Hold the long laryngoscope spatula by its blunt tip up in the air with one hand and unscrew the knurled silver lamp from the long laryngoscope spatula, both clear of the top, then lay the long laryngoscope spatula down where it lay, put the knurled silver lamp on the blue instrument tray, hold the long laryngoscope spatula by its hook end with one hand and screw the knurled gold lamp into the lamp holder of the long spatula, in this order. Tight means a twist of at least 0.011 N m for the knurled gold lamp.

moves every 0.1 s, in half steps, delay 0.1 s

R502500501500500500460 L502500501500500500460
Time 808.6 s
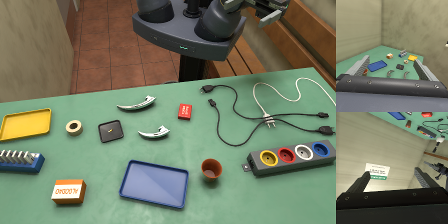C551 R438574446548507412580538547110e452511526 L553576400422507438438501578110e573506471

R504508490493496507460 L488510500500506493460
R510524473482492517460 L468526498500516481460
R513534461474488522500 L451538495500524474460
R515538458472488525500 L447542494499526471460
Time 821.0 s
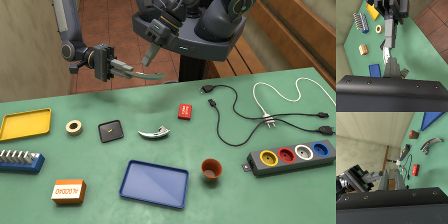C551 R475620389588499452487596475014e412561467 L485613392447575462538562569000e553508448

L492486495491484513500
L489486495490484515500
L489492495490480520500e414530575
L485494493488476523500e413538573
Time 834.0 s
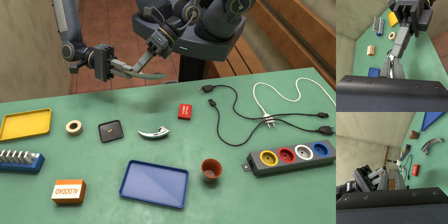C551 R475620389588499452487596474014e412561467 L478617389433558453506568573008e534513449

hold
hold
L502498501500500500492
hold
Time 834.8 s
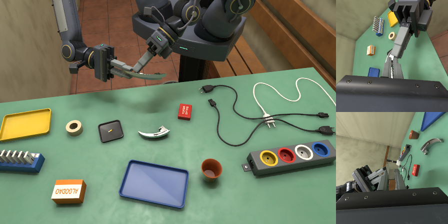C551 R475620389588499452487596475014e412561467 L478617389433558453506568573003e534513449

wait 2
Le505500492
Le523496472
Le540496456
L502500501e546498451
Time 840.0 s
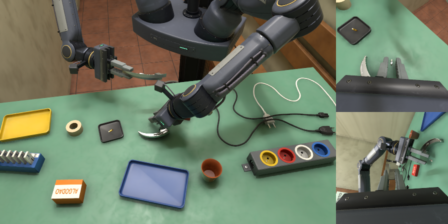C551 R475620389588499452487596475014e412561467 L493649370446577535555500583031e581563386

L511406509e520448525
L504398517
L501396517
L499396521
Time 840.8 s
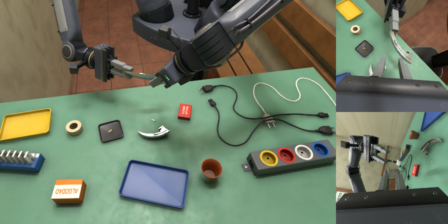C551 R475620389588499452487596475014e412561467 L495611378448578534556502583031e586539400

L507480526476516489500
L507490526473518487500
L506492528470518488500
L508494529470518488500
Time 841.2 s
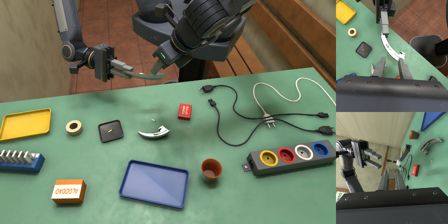C551 R475620389588499452487596475014e412561467 L496609383458588524567512574031e585531407

L508496531470518488500
L508496531470518488500
L508496531471518489500
L508498529471518486500
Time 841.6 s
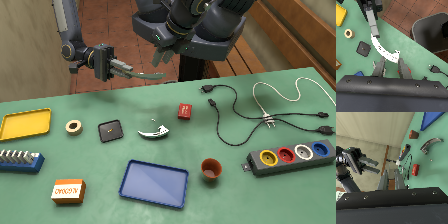C551 R475620389588499452487596475014e412561467 L498608389468594509577520561031e583524414

L504506527473516487500
L496528521479512492500
L492544516489508495500
L494534510
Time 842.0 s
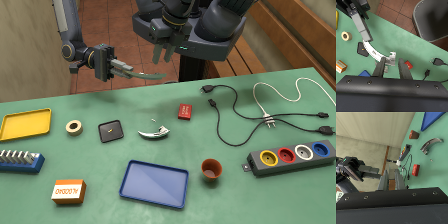C551 R475620389588499452487596475014e412561467 L497613393475597497584523550031e579521416

L500512504498500499500
hold
hold
L494524498e490514479
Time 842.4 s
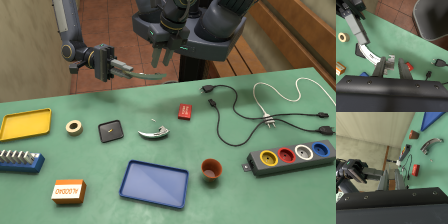C551 R475620389588499452487596475014e412561467 L497615394476597497584523550031e578522416

L487550499498500499500e477522466
L488550500e474522467
L493532500
L497514501
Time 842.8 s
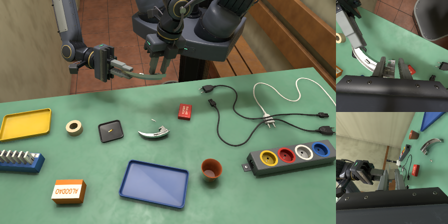C551 R475620389588499452487596475014e412561467 L495624393476597496584522550031e574525410

hold
hold
L502498501499500502469
hold
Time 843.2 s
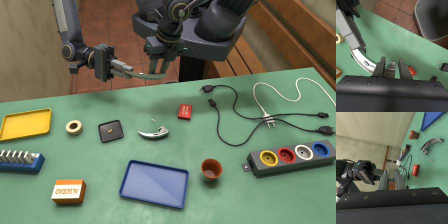C551 R475620389588499452487596475014e412561467 L495624393476597496584523550031e574526410

hold
L501498503
hold
hold
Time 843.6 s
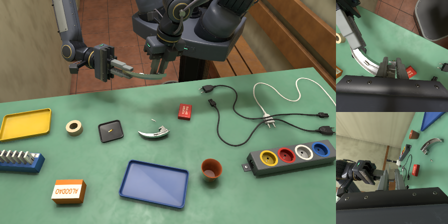C551 R475620389588499452487596475014e412561467 L495624393476597496584523550019e574525410

hold
hold
R502498501500500500519
hold
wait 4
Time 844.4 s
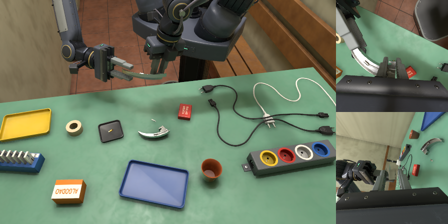C551 R475620389588499452487596475033e412561467 L495624393476597496584523550019e574525410

R486500510
R459500526
R439500537e487492527
R432498540e486492529
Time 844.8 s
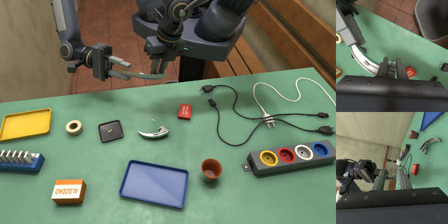C551 R470620392588499452488596475033e410560471 L495624393476597496584523550019e574526410

R446498532e488496523
R473500516e494500510
R495500504
hold
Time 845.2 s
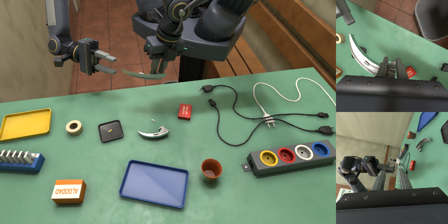C551 R461620397588499452487596475033e409559474 L495624393476597496584523550019e574525410

L502498501
hold
L499502502501498498500
L491518504509490496500
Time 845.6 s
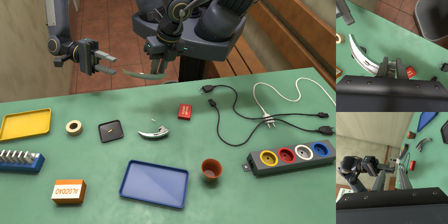C551 R461620397588499452487596475033e409559474 L494625393476597496584522550019e573526410

L482536505516480494500
L477548507521474492500
L476548508523472491500
L476546508523472491500
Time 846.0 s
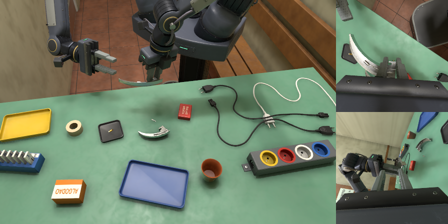C551 R461620397588499452487596475033e409559474 L490634394482598507575509566019e565532403

L479544508520474491500
L481552507519478493500
L482556505515484495500e468548468
L491562504e473548471
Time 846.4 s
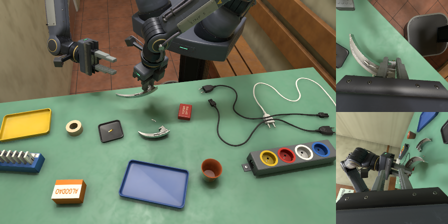C551 R461620397588499452487596475033e409559474 L485644396485597517564496577019e557541396

L497562501500496500500e479540477
L502548501e484528485
L502528501499500502512e489516491
L502510501
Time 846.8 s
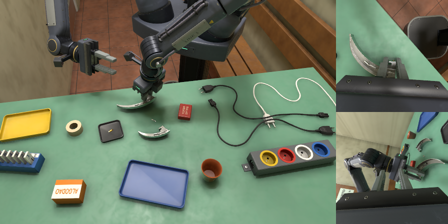C551 R461620397588499452488596475033e409559474 L485655395485597518562495578019e553547393

L501502503500500500500
hold
hold
hold
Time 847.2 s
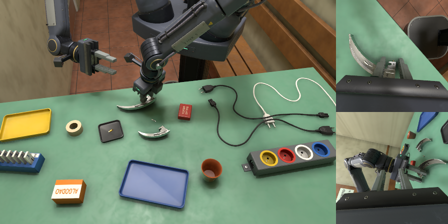C551 R461620397588499452488596475033e409559474 L485655396485597518562495578031e553547393

L506470494
L510448485498500499483
L510450478493498493500
L507470474485498483500
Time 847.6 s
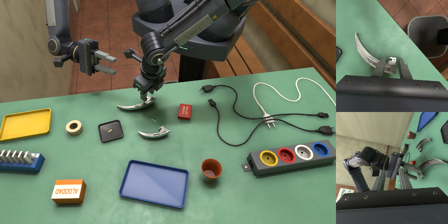C551 R461620397588499452487596475033e409559474 L486648393487598516562496579031e555542395

L505484470480498475500
L504488467478496474500
L506490464477496473500e449498517
L506492464477496473500
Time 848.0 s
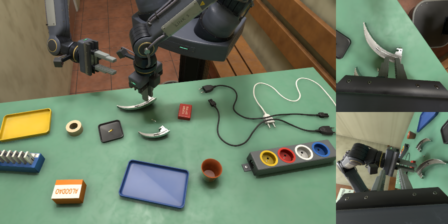C551 R461620397588499452488596475033e409559474 L487645386505600501559496580014e546539400

L505492463478496474500
L505490463477498473500
L504490467477498473500
L506494468478496474500
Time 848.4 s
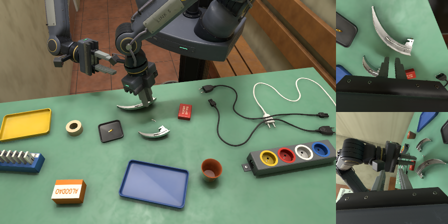C551 R460621397588499452487596475031e409559474 L488643378523596486557498582014e535540403

L512510467481496478500
L520526465485494479500
L522528473489490481500
L521524482493488481500
